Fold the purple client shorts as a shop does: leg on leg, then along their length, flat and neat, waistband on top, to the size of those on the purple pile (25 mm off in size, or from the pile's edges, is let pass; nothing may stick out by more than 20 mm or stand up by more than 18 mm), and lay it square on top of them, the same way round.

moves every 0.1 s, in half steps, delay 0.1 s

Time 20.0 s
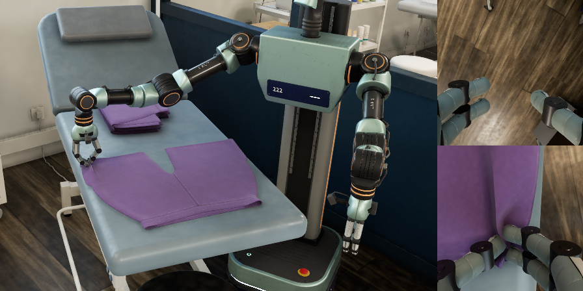C526 R397727669500600500409500458000t500487645i512500645m488501645e462673714 L601712543500600500540500592039t500529645i512472646m488472646e624677615

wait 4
R502506500
hold
hold
hold
R502492502
R502484502
R506474504
R512466506498498504500
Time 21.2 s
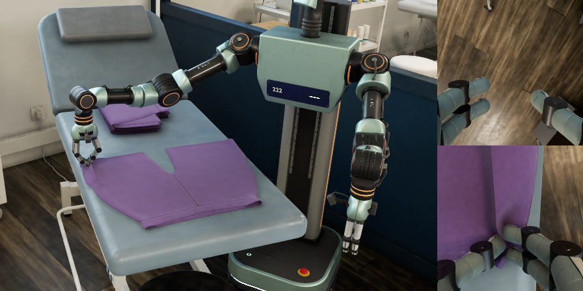C526 R397726669500600500409500458000t500487645i512500645m488500645e462673714 L601712543500600500540500592039t500529645i512472646m488472646e624677615

R520458510496500506500
R524460513496500508500
R528462515494500510500
R532466517494500512500
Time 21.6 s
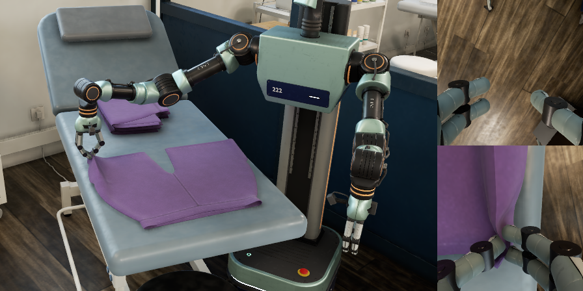C526 R400719670496600498410496457000t500487645i512500645m488500645e462676721 L601712543500600500540500592039t500529645i512472646m488472646e624677615

R536468519494500512500
R536472517496500510500
R534476517496500508500
R532480515496500506500
